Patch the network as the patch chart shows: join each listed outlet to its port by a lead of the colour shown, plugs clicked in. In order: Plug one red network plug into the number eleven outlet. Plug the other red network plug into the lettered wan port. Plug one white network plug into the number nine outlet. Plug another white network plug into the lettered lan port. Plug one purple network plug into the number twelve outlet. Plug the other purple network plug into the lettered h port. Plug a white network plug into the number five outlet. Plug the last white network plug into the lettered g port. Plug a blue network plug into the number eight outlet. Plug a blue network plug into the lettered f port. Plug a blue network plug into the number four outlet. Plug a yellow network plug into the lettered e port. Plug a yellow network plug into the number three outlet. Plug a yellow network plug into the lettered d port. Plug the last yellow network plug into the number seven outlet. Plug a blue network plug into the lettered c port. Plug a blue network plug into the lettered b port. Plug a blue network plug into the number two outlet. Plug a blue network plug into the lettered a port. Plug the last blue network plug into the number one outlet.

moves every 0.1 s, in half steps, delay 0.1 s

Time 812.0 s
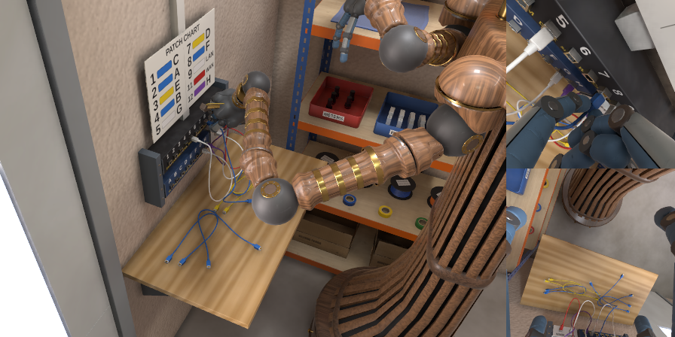C541 R595664586513597480429495430195t500390679i609500679m500609679r391500679e594621500 L478732570455580540419445519000t500479647i514500681m500525604r491499678e523690439

hold
hold
hold
L498500504
L499502506
L497502508
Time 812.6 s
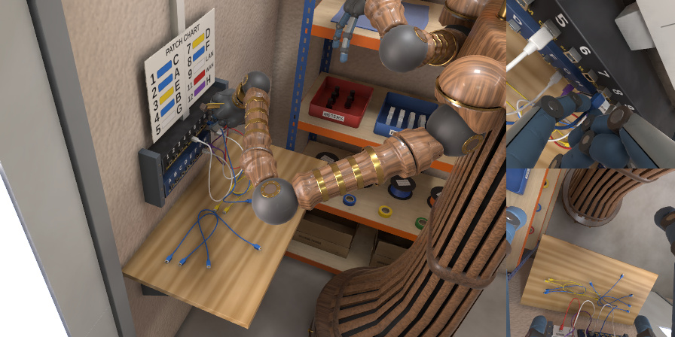C541 R595664586513597480429495430195t500390679i609500679m500609679r391500679e594621500 L479732570455580540419445519000t500479647i514500681m500524605r492499678e523690440

L495502508
L491502509
L487502507t500495494r503502497
L483500508t500495495r505505496
L481500508t500495495r506509495
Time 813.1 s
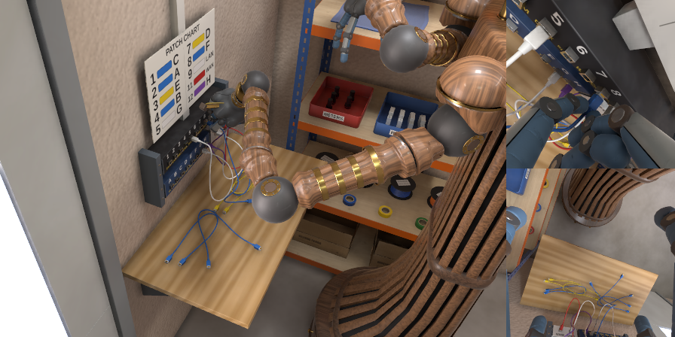C541 R595664586513597480429495430195t500390679i609500679m500609679r391500679e594621500 L478732571455580540419445519000t500479648i514496680m500524604r491495677e523690441

L481500508r511512493
L479500508t500495492r514512492
L479500508r513512493
L477500508
L477502508
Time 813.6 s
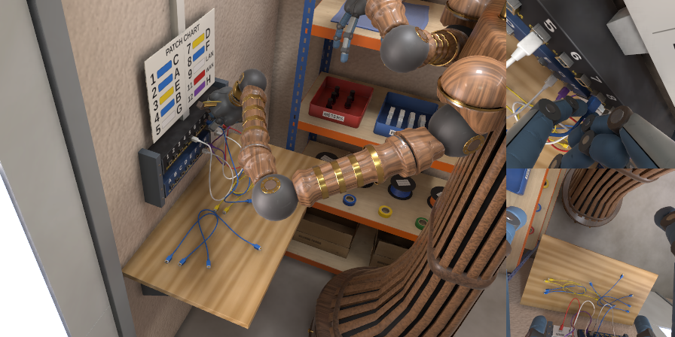C541 R595664586513597480429495430195t500390679i609500679m500609679r391500679e594621500 L476732572456580540418445520000t500479647i512492680m500524605r491493677e522689442

L477504508
hold
hold
hold
L484506505
L490506503
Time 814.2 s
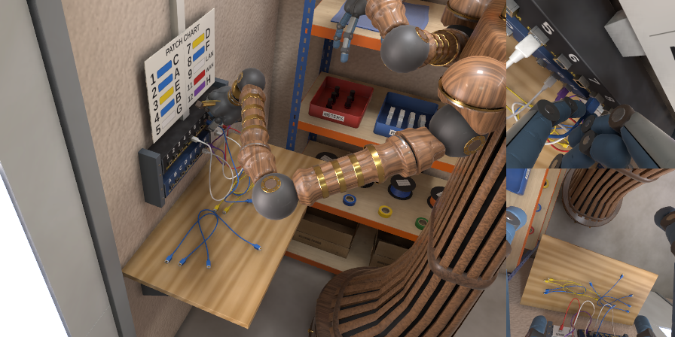C541 R595664586513597480429495430195t500390679i609500679m500609679r391500679e594621501 L476731572456581540418446520000t500479647i513490679m500525604r491491676e522689443

L498508500
L506506499
L508506497
L506504497
L504502500
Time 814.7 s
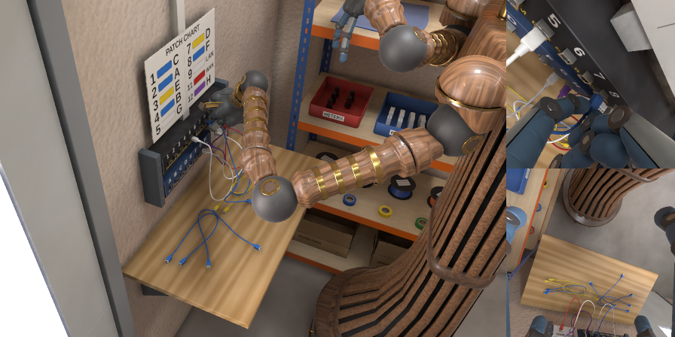C541 R594665586513597479429495430195t500390679i609500679m500609679r391500679e594621500 L478732571455580540419445519000t500479646i513498680m500524605r491499677e523690441

Lr507499497
Lr510497495
Lt500495495r512496495
Lt500495496i506500501r501498498
Lt500495495i508501501r492499501
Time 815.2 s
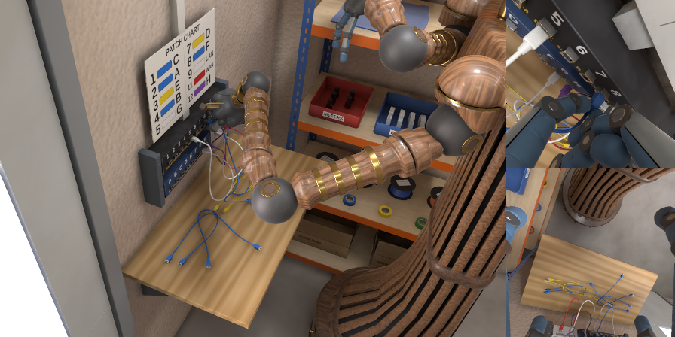C541 R595664586513597480429495430195t500390679i609500679m500609679r391500679e594621500 L478732571455580540419445519000t500479647i513500680m500525604r490500678e523691441

Lt500495492i508501501r492501501
Li504501500r492502501
Lt500495492i498500498r496502500
Li495500498r501500500
Lt500495494
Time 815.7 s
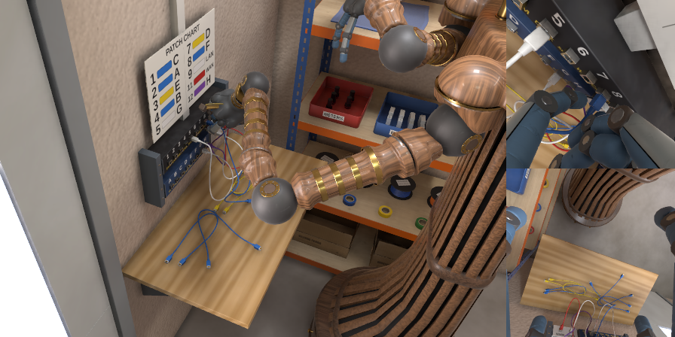C541 R594664586513597480429495430195t500390679i609500679m500609679r391500679e594621500 L478733571455580540419445519000t500479646i520500681m500524605r483500679e523691441

Lr503499500
Lt500495495
Lt500495496r501500500
hold
hold
Lt500495492
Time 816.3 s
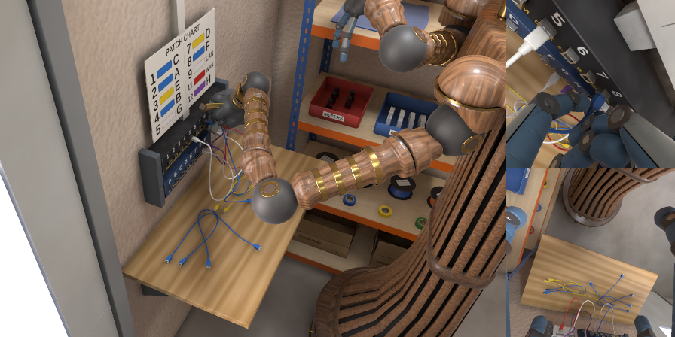C541 R595664586513597479429495430195t500390679i609500679m500609679r391500679e594621500 L478733571455580540419445519000t500479648i515500679m500524605r485500679e523691441

hold
L506494499t500495492
L512488497
L522480494t500495494
L533474489
L547466484t500495495
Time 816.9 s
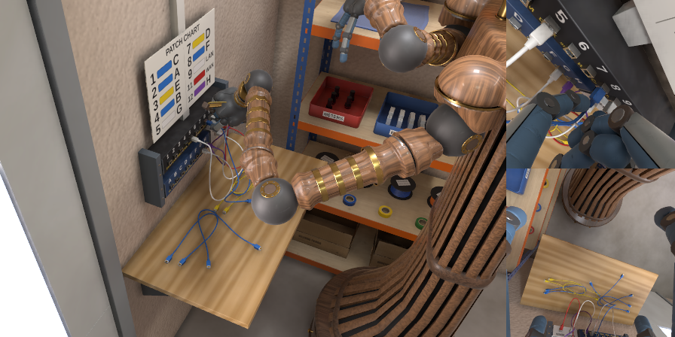C541 R594664586513597479429495430195t500390679i609500679m500609679r391500679e594621500 L481730569455580540419445519000t500479646i515500679m500524604r485500679e523690440

L560462477t500495496
L570464470e504486472
L575472463
L568490456500500498500t500495492
L556510451
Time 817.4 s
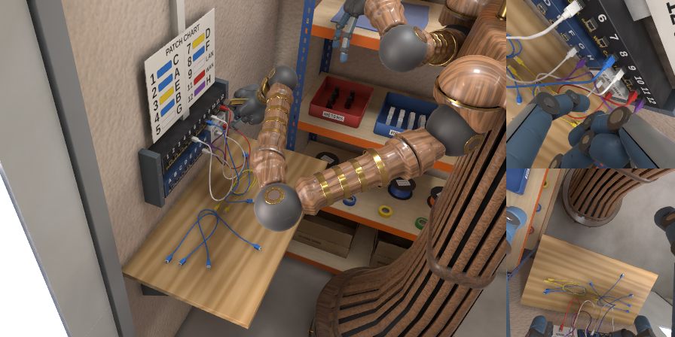C541 R595664586513597479429495430195t500390679i609500679m500609679r391500679e594621500 L498722561455579541419444519000t500479648i515500679m500524605r485500679e524688433

L538526448503502494500t500495492
L526536450507502489500
L514536457513504485500
L509532467516506480500t500495494
L504524474520504476500t500495495
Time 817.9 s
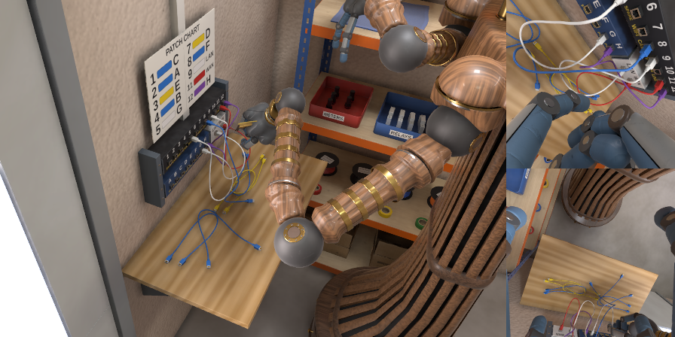C541 R595664586513597479429495430195t500390679i609500679m500609679r391500679e594621500 L506729549461580546416449517000t500479646i515500679m500524604r485500679e536697416

L502520478522504474500t500495496
L502518480524506472500t500495496
L502516480523506470500
L502516480521504470500t500495492
L502518480519502470500
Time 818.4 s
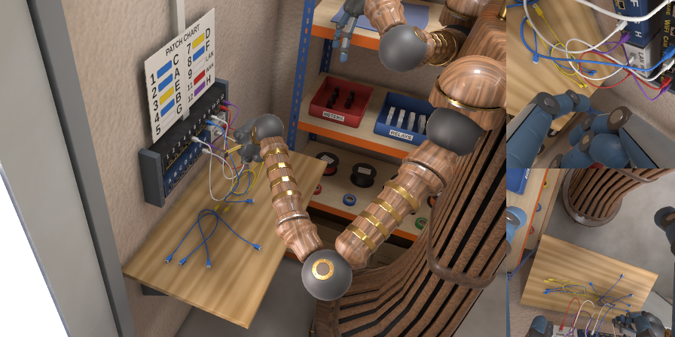C541 R595664586513597479429495430195t500390679i609500679m500609679r391500679e594621500 L507735542486574566405472512000t500479649i515500679m500524605r485500679e552708403

L502520482519502470500t500495492
L502520482519502470500t500495493
L504520480517500468500
L504520480515500467500t500495494
L504520482513500467500t500495495
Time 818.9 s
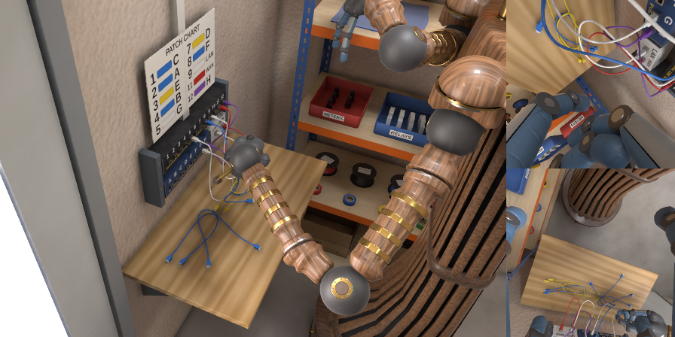C541 R595664586513597479429495430195t500390679i609500679m500609679r391500679e594621500 L508741536507562578400499510000t500479646i515500679m500524604r485500679e563718400

L504520482513498467500t500495496
L504520480513496467500t500495496
L504522480511496467500
L506522479509496467500t500495492
L506522481509494465500
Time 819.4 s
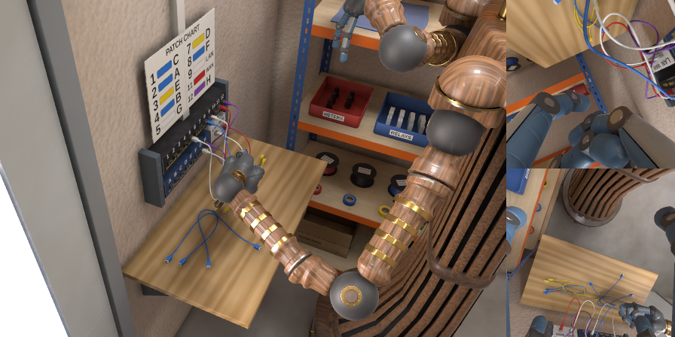C541 R595664586513597479429495430195t500390679i609500679m500609679r391500679e594621500 L509746531522546586405530508000t500479649i515500679m500524605r485500679e570726402

L506522481507494465500t500495492
L506522479505494465500t500495493
L506522479503492466500
L506522479503490466500t500495494
L508522479501490468500t500495495
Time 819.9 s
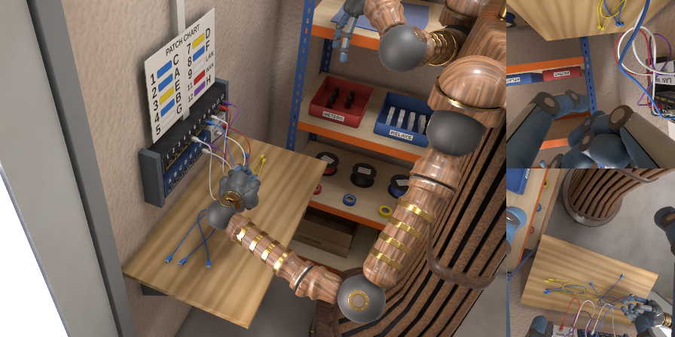C541 R595664586513597479429495430195t500390679i609500679m500609679r391500679e594621500 L510752525529532590420559505000t500479646i515500679m500524604r485500679e576731403

L508522479499490468500t500495496
L508520479499488466500t500495496e522514500
L508520479497486466500e526514500
L508522479495486468500t500495492
L510522479495486470500t500495492
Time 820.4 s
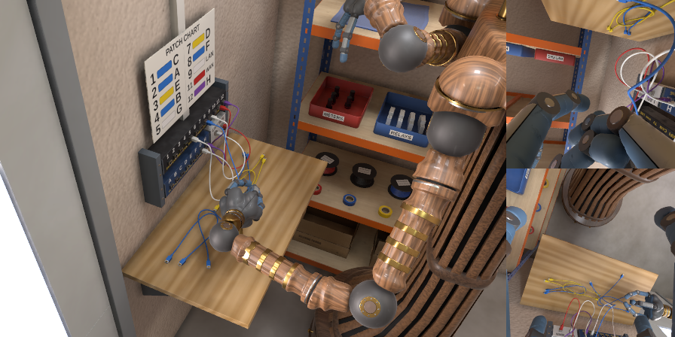C541 R595664586513597479429495430195t500390679i609500679m500609679r391500679e594621500 L511759519526524594443582495000t500479649i515500679m500524605r485500679e583735403

L510522479493484470500t500495492
L510520477491482471500t500495493
L510520477489482471500
L510520477487482471500t500495494
L512520477488480473500t500495495
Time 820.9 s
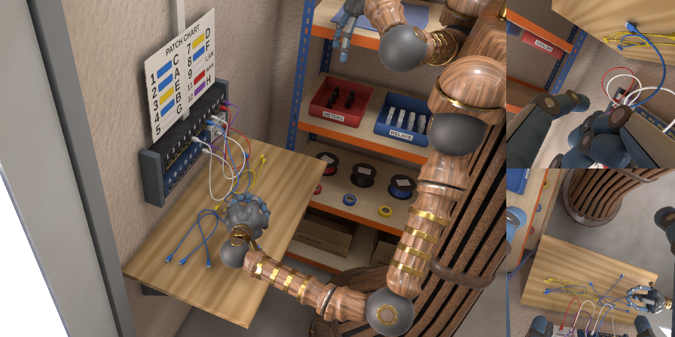C541 R595664586513597479429495430195t500390679i609500679m500609679r391500679e594621501 L513765512517524596471594482000t500479646i515500679m500524604r485500679e592735398

L512520477486478477500t500495496
L510518479486482481500
L509514483488484483500e519490482
L505510490491488487500t500495492
L505506493495492492500
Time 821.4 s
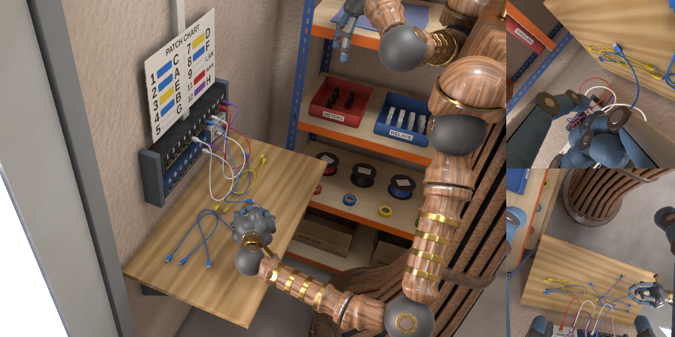C541 R595664586513597479429495430195t500390679i609500679m500609679r391500679e594621501 L515770507506532595494595469000t500479648i515500679m500524605r485500679e600732391

L504502496498496496500t500495492
hold
hold
Rt500501499i498500499m500498499r502500499 Lt500495494
Rt500509502i482500505m500482505r518500505 Lt500495495
Rt500510503i481500505m500481505r519500505 Lt500495496
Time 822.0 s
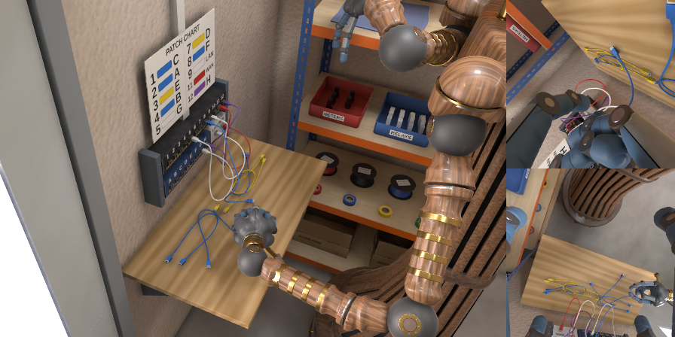C541 R595664586513597480429495430195t500391679i608500679m500608679r392500679e594621501 L515771506504534594499594466000t500479647i515500679m500525604r485500679e602731389

Rt500511503i481500504m500481504r519500504 Lt500495496
Rt500508501i481500503m500481503r519500503
Rt500506500i481500502m500481502r519500502 Lt500495492
Rt500506500i481500501m500481501r519500501
Rt500508500i481500500m500481500r519500500 Lt500495492
